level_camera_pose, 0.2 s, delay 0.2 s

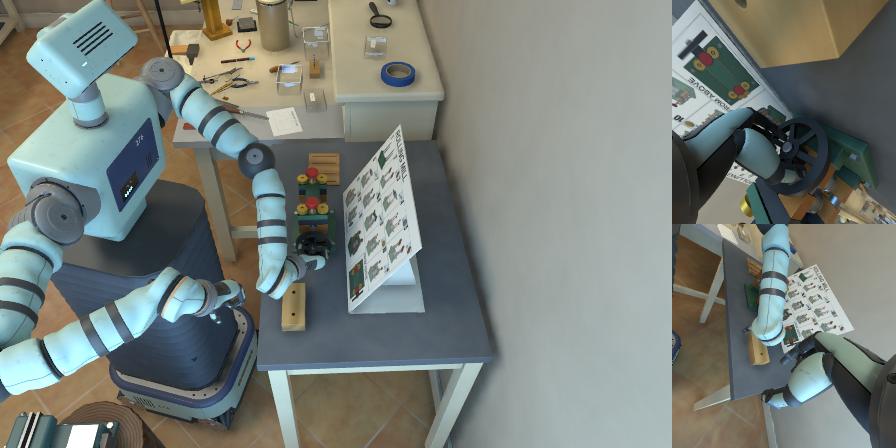R -215 890 546, 0 100 0, 71 0 71, 27, tips 12 12 105, 13 67 105, 5 37 62. L -59 1051 846, -2 20 98, -95 -30 4, 27, tips 13 -12 104, 13 -68 105, 6 -36 60. Base. Camera 1113, 0 75 66, 100 0 0
R446723387500600500571500571027t500500500i500500500m500500500 L485763462498520598405470504027t500500500i500500500m500500500 B500500500

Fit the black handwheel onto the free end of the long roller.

R446723386500600500570500571027i500501500 L486756452501538593406469514027i500502500m500499502
